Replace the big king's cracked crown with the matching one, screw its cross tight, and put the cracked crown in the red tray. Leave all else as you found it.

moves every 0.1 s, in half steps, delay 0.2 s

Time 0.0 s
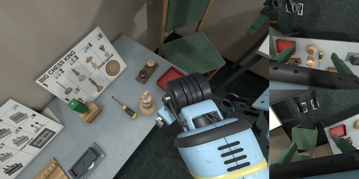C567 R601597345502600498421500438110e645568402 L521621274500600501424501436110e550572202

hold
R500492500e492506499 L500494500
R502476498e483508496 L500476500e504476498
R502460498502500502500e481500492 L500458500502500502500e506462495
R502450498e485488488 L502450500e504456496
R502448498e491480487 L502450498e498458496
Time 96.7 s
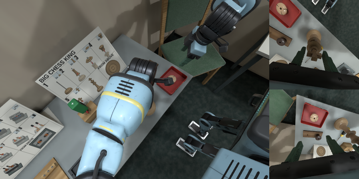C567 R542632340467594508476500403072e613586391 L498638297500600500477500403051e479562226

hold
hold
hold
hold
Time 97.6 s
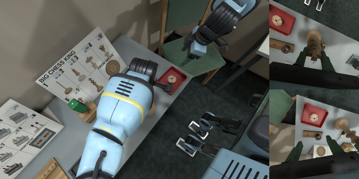C567 R542632340467594508476500403072e613586391 L497638297500600500442500419039e479562226

L500504502500600498500
L502504502500600498500
L502504502498600498500e496514500
L502504502498600498500
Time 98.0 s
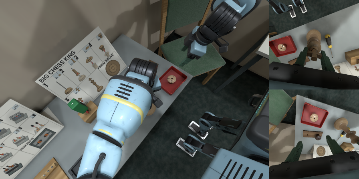C567 R542632340467594508476500403072e612586391 L497638297499600501402500480039e478565225

L502504502498602498500
L502504502498602498500e496514500
L502506502498600498500
L502506502498600498500
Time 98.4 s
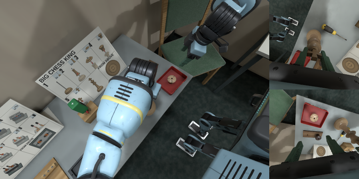C567 R542632340467594508476500403072e613586391 L497638297499600501415499552039e477567225

L502506500498600498500e496516498
L502506500498602498500
L502506500498600498500
L502506502498590500500
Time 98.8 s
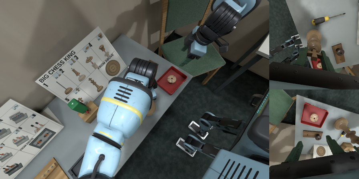C567 R542632340467594508476500403072e613586391 L497638297500600501473499596039e477570225

L502506502498578500500e498510504
L502506500498562500500
L502506500498548500500
L502506500498530500500
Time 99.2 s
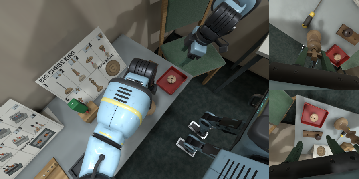C567 R542632340467594508476500403072e613586391 L497638297500600501535499594039e476571224

L504506498498516500500
L504506498498508500500
L504506496498506500500
L502506496498506500500
